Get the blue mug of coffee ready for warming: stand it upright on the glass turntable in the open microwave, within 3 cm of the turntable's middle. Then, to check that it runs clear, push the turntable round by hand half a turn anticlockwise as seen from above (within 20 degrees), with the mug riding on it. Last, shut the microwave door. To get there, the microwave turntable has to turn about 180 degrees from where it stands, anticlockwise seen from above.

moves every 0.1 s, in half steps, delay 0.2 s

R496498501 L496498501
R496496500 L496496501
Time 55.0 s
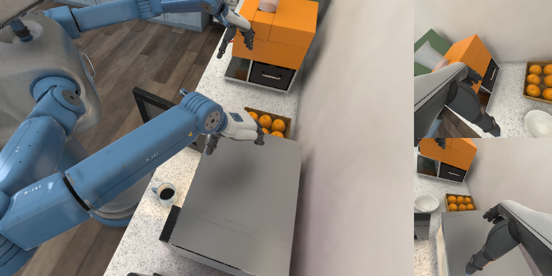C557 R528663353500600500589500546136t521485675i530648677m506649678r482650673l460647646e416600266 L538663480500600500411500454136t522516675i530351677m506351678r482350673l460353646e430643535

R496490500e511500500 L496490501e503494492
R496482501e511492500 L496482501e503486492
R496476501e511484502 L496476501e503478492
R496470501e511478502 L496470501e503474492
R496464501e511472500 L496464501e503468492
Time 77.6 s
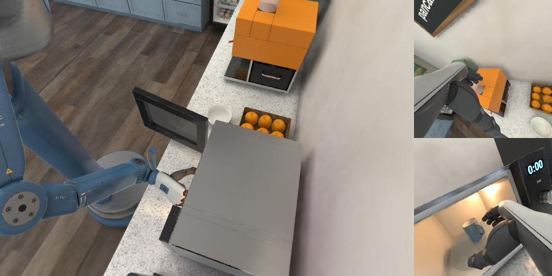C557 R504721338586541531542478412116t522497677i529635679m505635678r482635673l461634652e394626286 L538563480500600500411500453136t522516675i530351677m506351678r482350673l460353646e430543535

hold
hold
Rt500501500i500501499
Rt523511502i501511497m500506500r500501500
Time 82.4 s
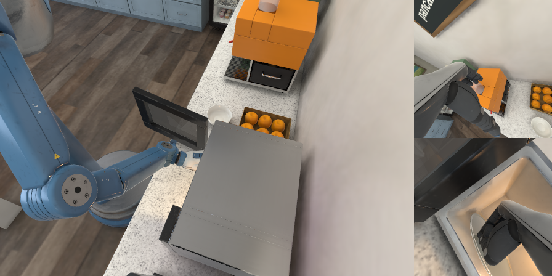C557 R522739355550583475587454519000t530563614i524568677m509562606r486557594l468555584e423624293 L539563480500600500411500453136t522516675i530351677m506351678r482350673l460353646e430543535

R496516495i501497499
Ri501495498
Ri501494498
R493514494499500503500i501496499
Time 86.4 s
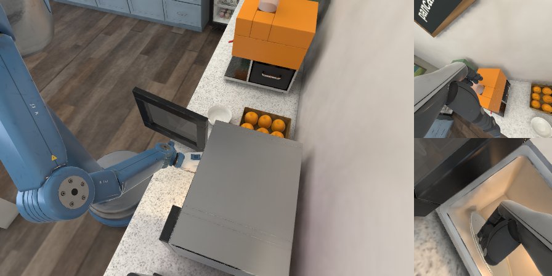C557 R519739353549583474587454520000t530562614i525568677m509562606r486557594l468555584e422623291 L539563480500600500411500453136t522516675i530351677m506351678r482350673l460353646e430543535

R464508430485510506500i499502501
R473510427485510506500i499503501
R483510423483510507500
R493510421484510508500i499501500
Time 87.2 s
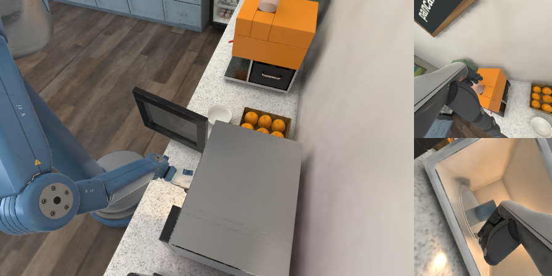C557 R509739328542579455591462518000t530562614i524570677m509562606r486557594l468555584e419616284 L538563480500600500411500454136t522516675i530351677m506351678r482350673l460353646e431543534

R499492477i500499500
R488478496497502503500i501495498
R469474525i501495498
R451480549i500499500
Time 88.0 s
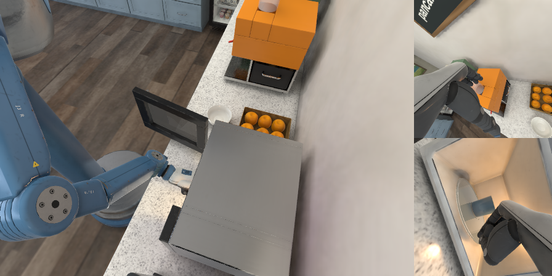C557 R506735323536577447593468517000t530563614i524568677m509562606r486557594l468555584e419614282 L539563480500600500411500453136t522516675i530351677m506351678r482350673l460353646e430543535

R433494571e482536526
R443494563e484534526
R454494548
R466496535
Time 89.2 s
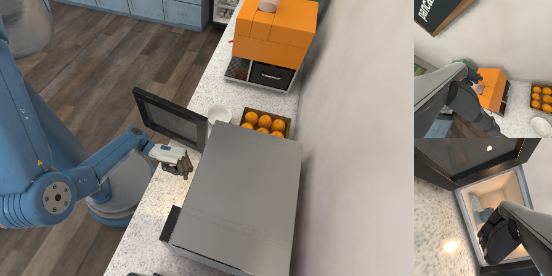C557 R483732348536577447593468517000t530563614i525568677m509562606r486557594l468555584e412625289 L539563480500600500411500453136t522516675i530351677m506351678r482350673l460353646e431543535

R477446539505494490500
R474428544505494490500
R472416550503494490500
R474410549501496491500
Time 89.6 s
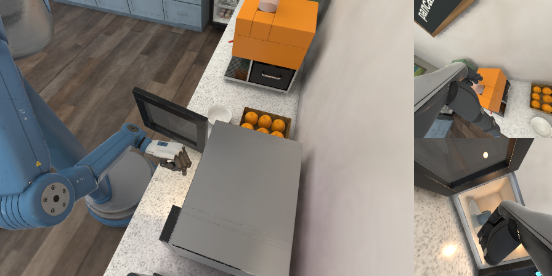C557 R482727353540576449591464519000t530563614i525568677m509562606r486557594l468555584e411624288 L539563480500600500411500453136t522516675i530351677m506351678r482350673l460353646e431543535

R477404550501496491500e510496498
R481404550501498491500
R484404553500498494500
R486406557500498496500
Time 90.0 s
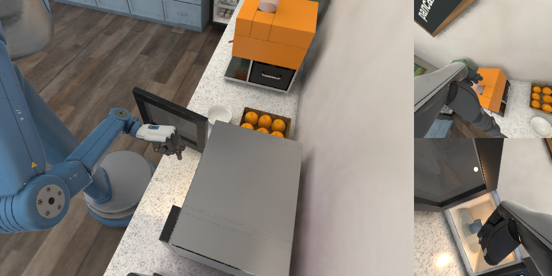C557 R477708363547575452588458521000t530563614i525568677m509562606r486557594l468555584e410622286 L538563480500600500411500453136t522516675i530351677m506351678r482350673l460353646e431543535

R487406561500500496500
R489410566503502497500
R492416574504502499500e482550548
R495422581504502500500e458566562
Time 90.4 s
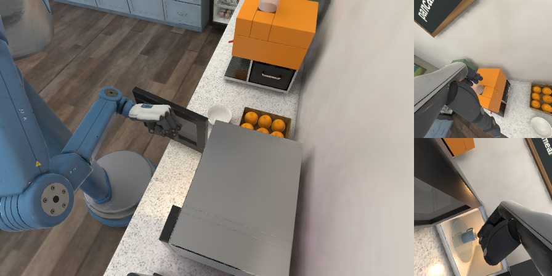C557 R475691373550573454587455522000t530563614i525568677m509562606r486557594l468555584e411624288 L539563480500600500411500454136t522516675i530351677m506351678r482350673l460353646e431543535

R497436587508502503500e453576578
R499446591512504504500e476574591
R504464597516506507500
R508480602518508512500
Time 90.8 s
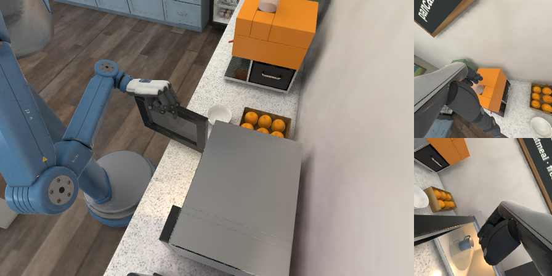C557 R474673391548576456588455518000t530563614i525568677m509562606r486557594l468555584e405636300 L538563480500600500411500453136t522516675i530351677m506351678r482350673l460353646e431543535

R509504600520510518500
R506520592523512521500
R501534575522514524500e464544600
R496540555523514525500e430540596
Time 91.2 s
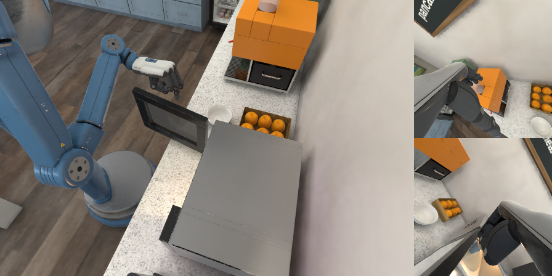C557 R475669409540583462591460509000t530563614i525568677m509562606r486557594l468555584e403650323 L538563480500600500411500454136t522516675i530351677m506351678r482350673l460353646e431543534

R490544530521514526500e417532584
R487546510517516528500e438520561
R484540493514516525500
R485534484511516522500
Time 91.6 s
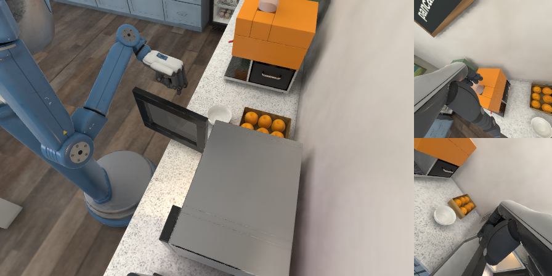C557 R475679424517595473598481492000t530563614i525568677m509562606r486557594l468555584e392659343 L539563481499600500412500453136t522516675i530351677m506351678r482350673l460353646e431543534

R489526483507512519500
R491516488505508513500
R493506492502504506500
hold
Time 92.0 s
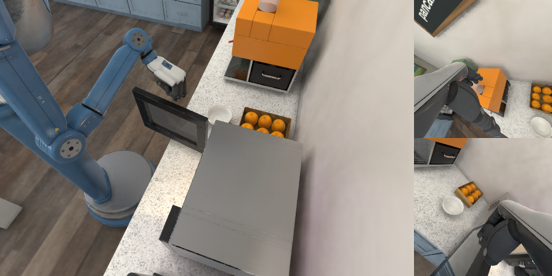C557 R471687423497598480598499481000t530563614i525568677m509562606r486557594l468555584e385660348 L538563480500600500411500454136t522516675i530351677m506351678r482350673l460353646e431543534

hold
hold
R496498501
hold
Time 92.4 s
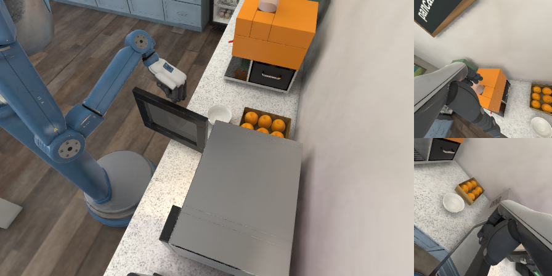C557 R471689421494598482598502479000t530563614i525568677m509562606r486557594l468555584e384660348 L539563480500600500411500453136t522516675i530351677m506351678r482350673l460353646e431543534

hold
R498500501
hold
hold
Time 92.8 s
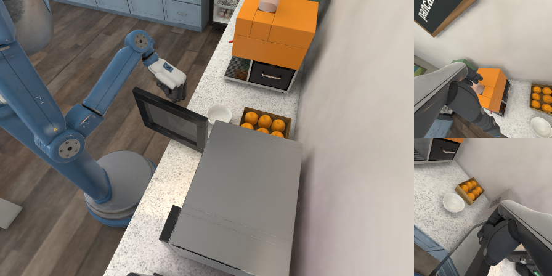C557 R470688422495598481598502479000t530563614i525568677m509562606r486557594l468555584e384660348 L538563480500600500411500453136t522516675i530351677m506351678r482350673l460353646e431543534

hold
R487498488
R479498474
R472498462499500498500
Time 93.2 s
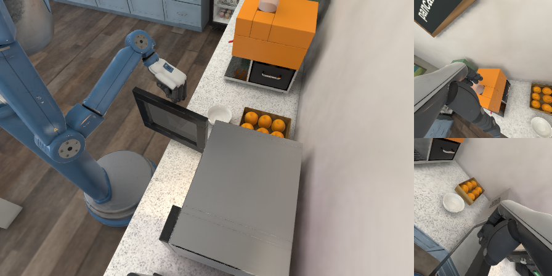C557 R471689422494598481598502479000t530563614i525568677m509562606r486557594l468555584e384660348 L539563480500600500411500453136t522516675i530351677m506351678r482350673l460353646e431543534

R471498458497498497500e458494476
R468498450495498493500i500499500e437490477
R467500442492496490500e438484462
R469498433490496487500i500499500e429478455
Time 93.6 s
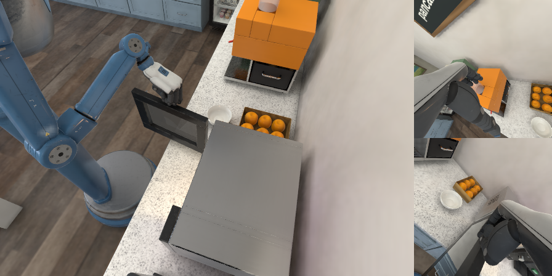C557 R466689415496598481598500480000t530563614i525568677m509562606r486557594l468555584e378658341 L539563480500600500411500453136t522516675i530351677m506351678r482350673l460353646e431543534

R475500424488496485500e432472447
R479500418488496485500i499501500e449464430
R487500417490494485500e471458415
R497500415490494485500i500499500
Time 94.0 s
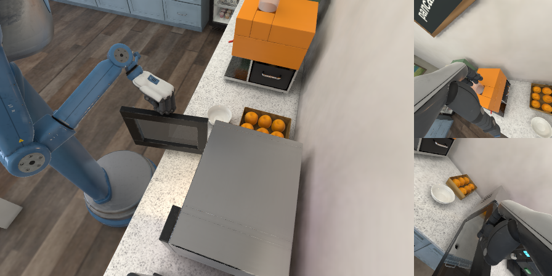C557 R461689400504597475598492483000t530563614i525567677m509562606r486557594l468555584e362653331 L538563480500600500411500454136t522516675i530351677m506351678r482350673l460353646e431543534

R501502416490494485500i500498500
R509500419489494483500
R515500423489494483500i500501500
R522500429490496485500
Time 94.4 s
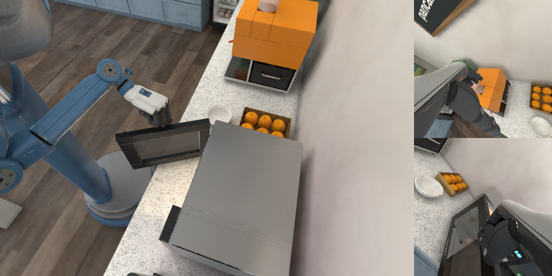C557 R461689382515594469597480488000t530563614i525567676m509562606r486557594l468555584e357643312 L538563480500600500411500454136t522516675i530351677m506351678r482350673l460353646e431543534

R526500434492496486500
R529500442492494486500
R531498447492494486500
R533498453492496486500
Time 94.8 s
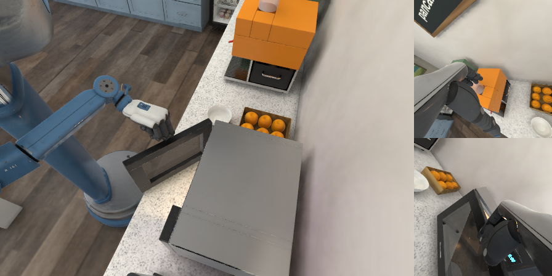C557 R467689367526589464595470494000t530562614i525565676m509562606r486557594l468555584e357633298 L538563480500600500411500453136t522516675i530351677m506351678r482350673l460353646e431543534

R533498459495496487500
R531500464495494487500
R529500469496494489500
R528498474496496489500
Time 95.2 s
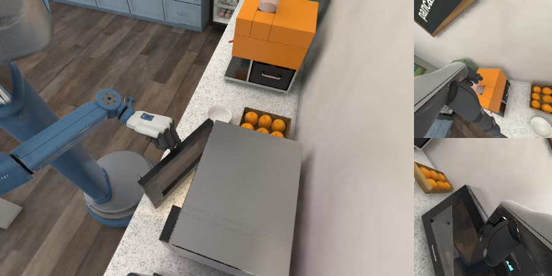C557 R475689356536585461592461499000t530562614i525565676m509562606r486557594l468555584e360627290 L539563480500600500411500453136t522516675i530351677m506351678r482350673l460353646e431543534

R528498478496496489500
R525498482496496491500
R523498482497496493500i499502501
R522498485497498493500
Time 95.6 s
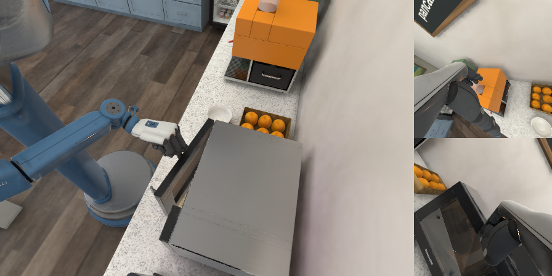C557 R481689351542581460589455503000t530562614i525565676m509562606r486557594l468555584e363624286 L538563480500600500411500453136t522516675i530351677m506351678r482350673l460353646e431543535

R521498488497498493500i499503501
R518498491500496494500i500503501
R516498492500496494500
R516498492
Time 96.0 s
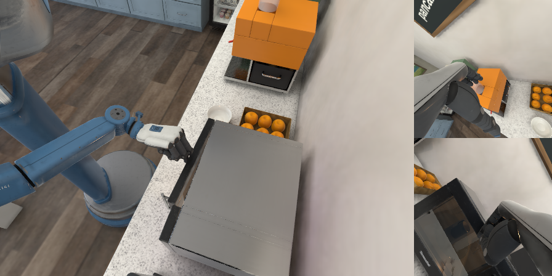C557 R488689347548578459586450506000t530562614i525567676m509562606r486557594l468555584e365622284 L539563480500600500411500453136t522516675i530351677m506351678r482350673l460353646e431543535

R515498494499500496500i500501500
R498494501i499503501
R475494508e483504507
R450490515i499505502e466498507
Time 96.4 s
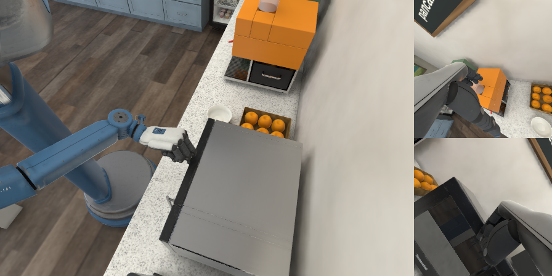C557 R491689346551576460585448508000t530563614i526562674m509562606r486557594l468555584e367622283 L538563480500600500411500453136t522516675i530351677m506351678r482350673l460353646e431543535

R429488521i499504502e455494507
R414484527i500502501e467488498
R408484528e470486495
R416486526
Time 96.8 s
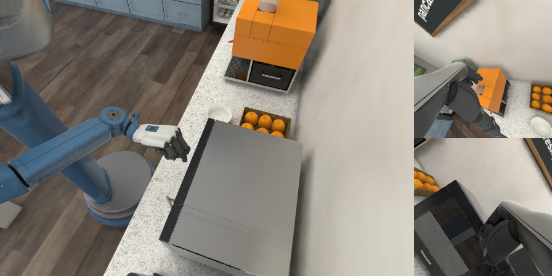C557 R483687348551576460585447508000t530563614i524567677m509562606r486557594l468555584e361621284 L539563480499600500411500454136t522516675i530351677m506351678r482350673l460353646e431543534

R429490521
R446492517
R464494512
R479496506
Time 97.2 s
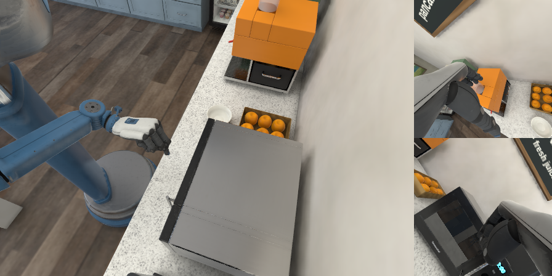C557 R466685353551576460584447508000t530563614i525568677m509562606r486557594l468555584e353618283 L538563480500600500411500453136t522516675i530351677m506351678r482350673l460353646e431543535

hold
hold
hold
hold
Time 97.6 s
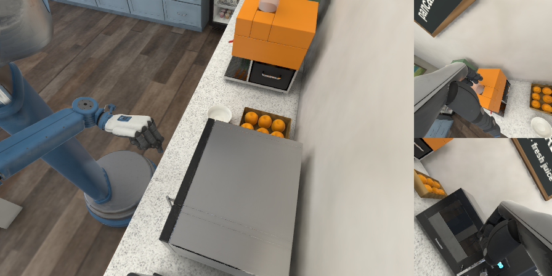C557 R461684355551576460584447508000t530563614i525568677m509562606r486557594l468555584e349617284 L539563480500600500411500454136t522516675i530351677m506351678r482350673l460353646e431543534

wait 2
R496496501
hold
R496498501
hold
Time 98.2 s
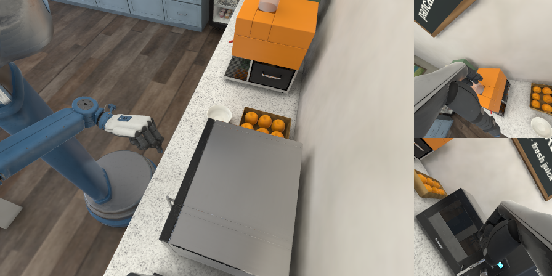C557 R461684355551576460585447508000t530563614i525568677m509562606r486557594l468555584e349617284 L538563480500600500411500453136t522516675i530351677m506351678r482350673l460353646e431543534

hold
Rt499500503i499504501m500500501
Rt499499521i498524505m499501516r500499507l500499502
Rt495477552i500551506m498515545r499503536l501496520
Rt493438557i502566501m497555565r497540571l498514555
Rt493429537i503552497m498582552r496580568l493560565
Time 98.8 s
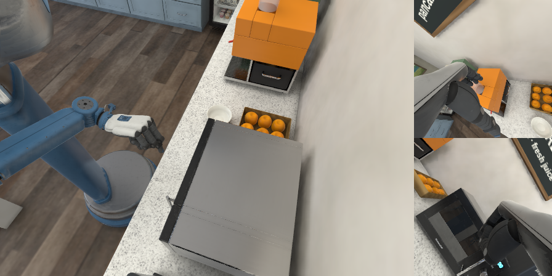C557 R461684355551576460585447508000t529562628i524579680m508561616r486555599l468554586e349617284 L538563480500600500411500453136t522516675i530351677m506351678r482350673l460353646e431543534

Ri504526496m499569524r498579538l491592537
Rt499477498i504515497m500533504r500553506l494569507
Rt500491498m500511499r500522498l499535491
Rr500511498l500511495
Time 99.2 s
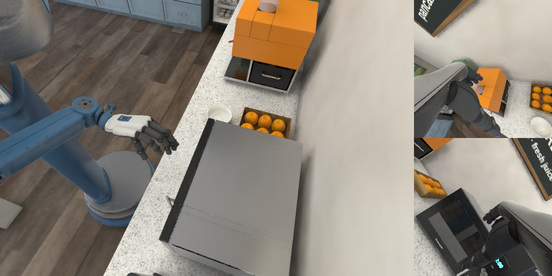C557 R461684355551576460585447508131t521490677i527642679m506644679r482634675l461627654e349617284 L539563480500600500411500453136t522516675i530351677m506351678r482350673l460353646e431543534

hold
hold
hold
hold
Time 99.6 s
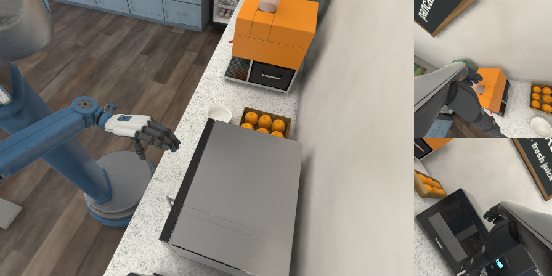C557 R461684355551576460585447508136t522484675i530648677m506649678r482650672l460646646e349617284 L538563480500600500411500453136t522516675i530351677m506351678r482350673l460353646e431543534

hold
hold
hold
hold
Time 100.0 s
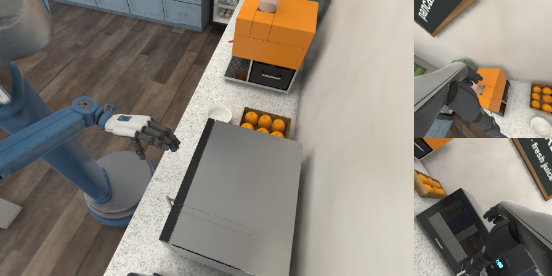C557 R461684355551576460585447508136t522484675i530649677m506649678r482650672l460646646e349617284 L539563480500600500411500453136t522516675i530351677m506351678r482350673l460353646e431543534

hold
hold
hold
hold
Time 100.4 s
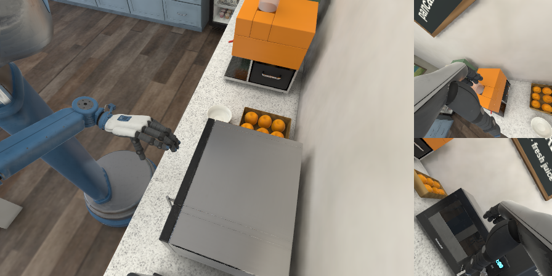C557 R461684355551576460585447508136t522484675i530649677m506649678r482650672l460646646e349617284 L538563480500600500411500453136t522516675i530351677m506351678r482350673l460353646e431543534

done
